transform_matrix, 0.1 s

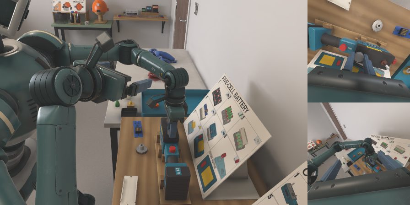R 358 -84 1277, 48 84 -26, 85 -52 -12, 110. L 507 71 988, 0 0 -100, -9 100 0, 26. Base. Camera 390 -604 1511, 6 86 -51, 100 -5 4
right matrix: 0.239 0.847 0.476 0.358 0.163 -0.518 0.840 -0.084 0.957 -0.123 -0.261 1.277; gripper: 0.110
left matrix: -0.996 -0.091 -0.001 0.507 -0.091 0.996 0.000 0.071 0.001 0.000 -1.000 0.988; gripper: 0.026
base: 0.000 0.000 0.000

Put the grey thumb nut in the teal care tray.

right matrix: 0.239 0.847 0.475 0.358 0.163 -0.518 0.840 -0.085 0.957 -0.123 -0.261 1.277
left matrix: -0.873 -0.488 -0.001 0.508 -0.488 0.873 0.000 0.070 0.001 0.000 -1.000 0.988; gripper: 0.000
